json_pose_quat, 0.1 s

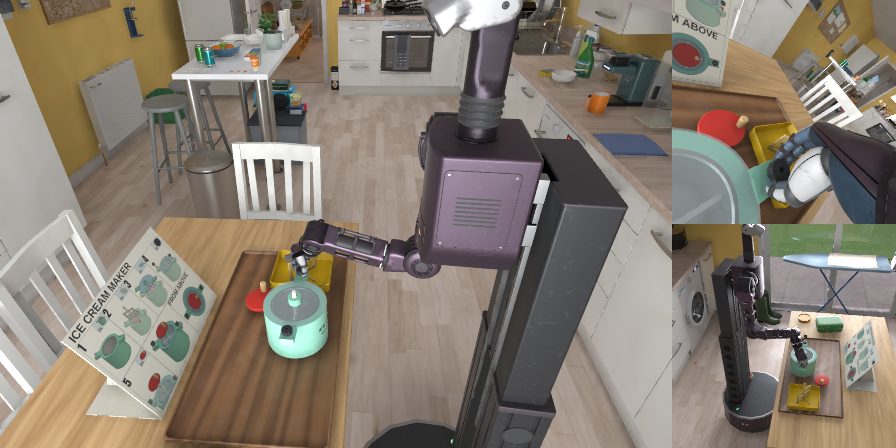R 429 -250 154, 0 0 -100, 61 -80 0, 24, tips 14 21 105, 20 57 106, 5 58 106, -8 36 47, -18 35 43. Base. Camera 164 677 956, 14 -82 -56, -99 -16 -2
{"arm": {"position": [0.429, -0.250, 0.154], "rotation": [0.001, 0.948, 0.320, -0.003], "gripper": 0.024, "thumb": [0.014, 0.021, 0.105], "index": [0.020, 0.057, 0.106], "middle": [0.005, 0.058, 0.106], "ring": [-0.008, 0.036, 0.047], "little": [-0.018, 0.035, 0.043]}, "base": [0.000, 0.000, 0.000]}

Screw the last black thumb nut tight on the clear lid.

{"arm": {"position": [0.428, -0.251, 0.154], "rotation": [0.001, 0.847, 0.532, -0.002], "gripper": 0.036, "thumb": [0.013, 0.015, 0.105], "index": [0.020, 0.064, 0.106], "middle": [0.005, 0.064, 0.106], "ring": [-0.008, 0.036, 0.050], "little": [-0.018, 0.034, 0.046]}}
